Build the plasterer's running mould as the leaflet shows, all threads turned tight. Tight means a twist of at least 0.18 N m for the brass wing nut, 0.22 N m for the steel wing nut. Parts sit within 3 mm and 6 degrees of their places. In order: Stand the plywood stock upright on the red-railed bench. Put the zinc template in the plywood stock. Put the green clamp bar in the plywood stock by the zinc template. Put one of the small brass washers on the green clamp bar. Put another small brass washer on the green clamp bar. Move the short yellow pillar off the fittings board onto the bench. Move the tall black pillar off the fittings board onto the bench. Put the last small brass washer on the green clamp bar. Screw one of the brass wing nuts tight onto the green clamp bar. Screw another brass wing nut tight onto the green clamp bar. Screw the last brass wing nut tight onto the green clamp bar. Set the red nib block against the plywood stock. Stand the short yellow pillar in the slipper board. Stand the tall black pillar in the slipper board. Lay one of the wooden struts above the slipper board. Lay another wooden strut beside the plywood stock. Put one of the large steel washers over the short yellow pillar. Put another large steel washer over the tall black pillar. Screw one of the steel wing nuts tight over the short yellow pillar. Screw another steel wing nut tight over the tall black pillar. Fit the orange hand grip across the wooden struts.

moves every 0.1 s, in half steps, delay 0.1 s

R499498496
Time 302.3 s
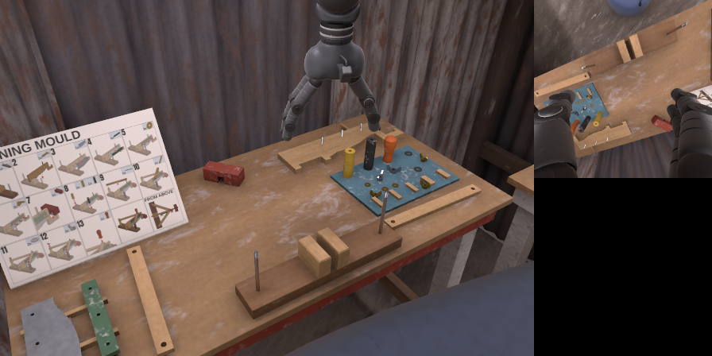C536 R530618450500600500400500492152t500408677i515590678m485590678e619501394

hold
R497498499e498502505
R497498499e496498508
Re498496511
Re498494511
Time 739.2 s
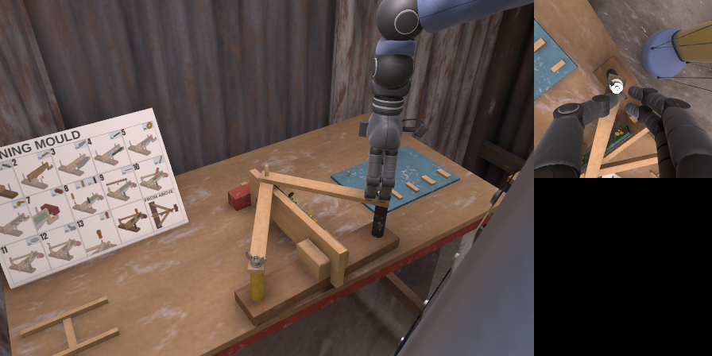C536 R556655443496598481486481403030t500471676i515524678m485522677e658529445

R501496497502500499500t500502501m500503501
R517490500503500497500
R534486499504500494500m500501500
R544488487507500491500e521492488
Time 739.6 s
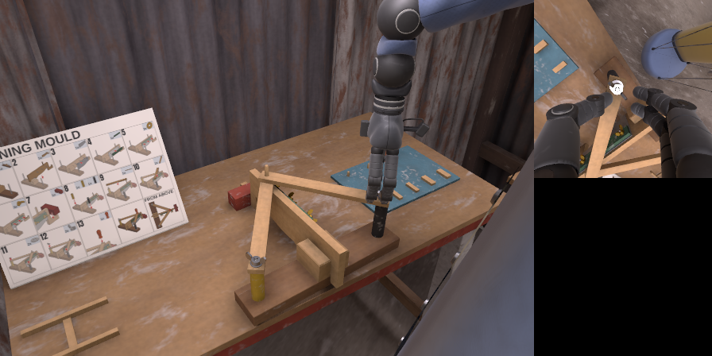C536 R558654443497598483486483403030t500472677i515526678m485525678e661529444

R543494472509500489500
R528500459509500489500
R508504449507502489500
R482502449506502492500t500502499
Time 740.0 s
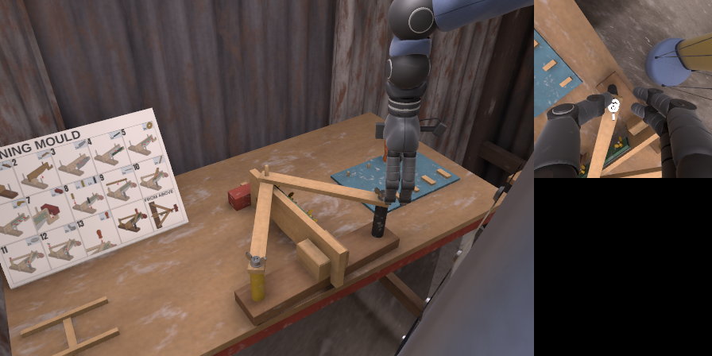C536 R566653437504599489485490402031t500471677i515526678m485525678e660528444

R466498457
R454498476t500503499e450494521
R451498498e448490520
R457498521
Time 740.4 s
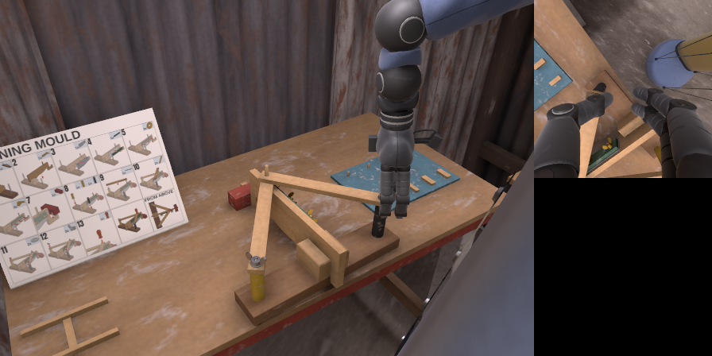C536 R557654431507599491484492402028t500474676i515526678m485525678e648526449

R468498536500502500500
R490498544
R509498545t500497500
R531496536t500496501
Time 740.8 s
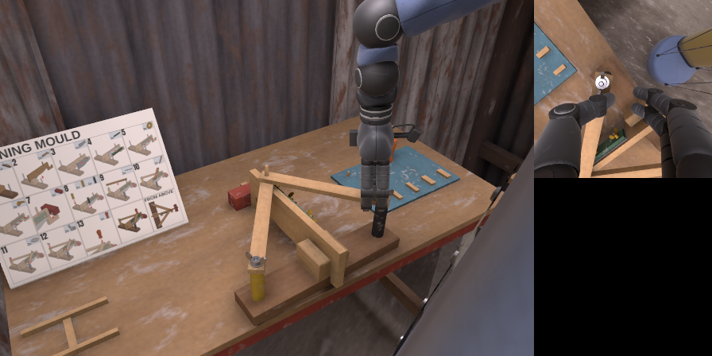C536 R554654441507599491483492402026t500476675i515526678m485525678e646526450

R545496520500502500500
R548498498t500496501
R543498479t500497501e546506480
R531498460500502500500e535504484
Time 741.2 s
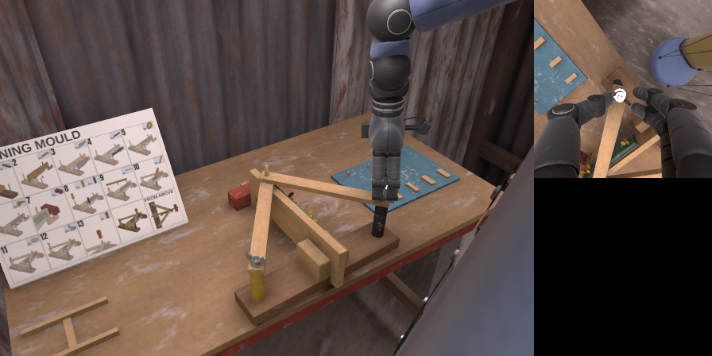C536 R562654443507599490482491402031t500472677i515526678m485525678e656527446

R512498449e516502492
R491498448t500502500
R472498455
R457498473500502500500t500504499
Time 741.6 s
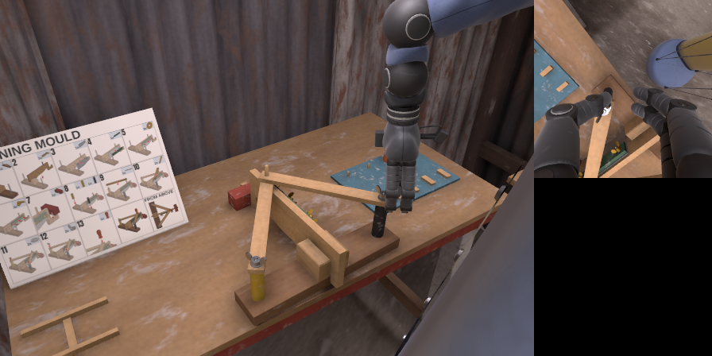C536 R563654432506599490481492402033t500470677i515526678m485525678e655527446

R449498492t500504499
R452498514t500504499
R462498532500500500500
R483496544500502500500e492496503
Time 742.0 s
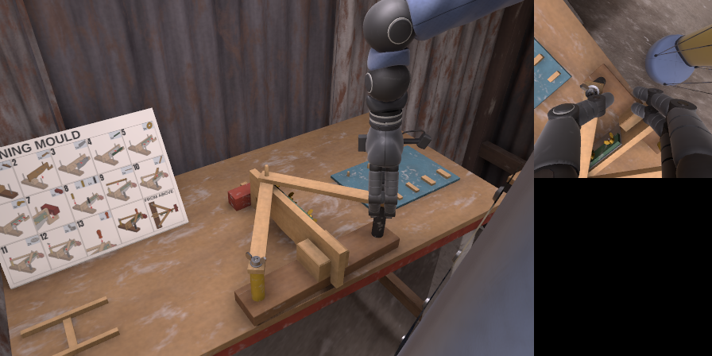C536 R554654434507599490480492402027t500476676i515526678m485525678e646526450

R506496547e515496495
R526496540t500497501e538502487
R542498524t500496501e545506482
R547500503500502500500t500496501
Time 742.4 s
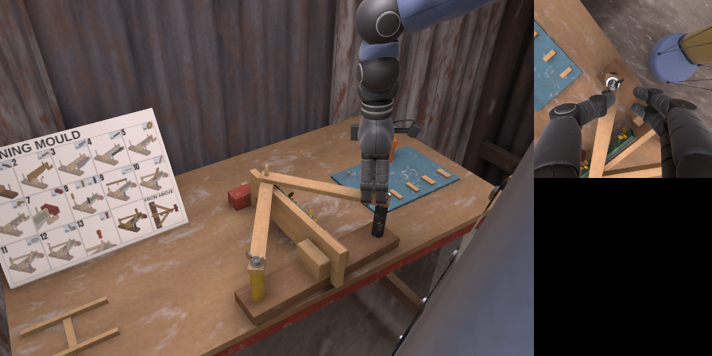C536 R558654443506599490479491403027t500476676i515526678m485525678e651526448

R547498484t500496501
R536498462502502499500
R518498449t500499500
R495498449
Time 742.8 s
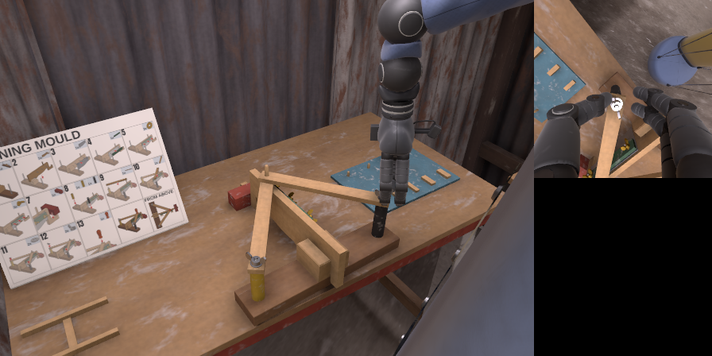C536 R565654439506599490478492403033t500470677i515526678m485525678e659528445

R474498454t500502499e477494512
R458498470500502500500t500503499
R449498486t500504499
R453496510t500504499
